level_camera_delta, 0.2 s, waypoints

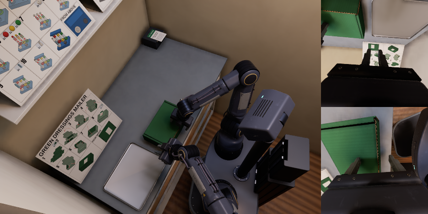R -17 1287 599, -16 98 8, 85 18 -49, 84. L -117 1157 410, -62 71 35, -49 0 -87, 21. Base. Camera 1364, -8 87 48, 100 9 0

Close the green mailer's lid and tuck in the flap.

R500472500500500500499 L500500499500500501500 B500500500
